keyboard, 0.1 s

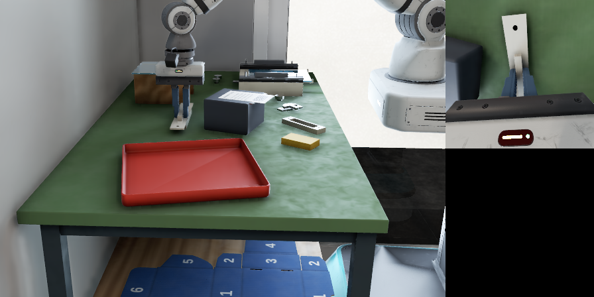R -100 375 1277, 0 100 0, -100 0 5, 11. Base. Camera 402, 0 34 94, 100 0 0

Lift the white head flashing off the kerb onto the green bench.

> x3
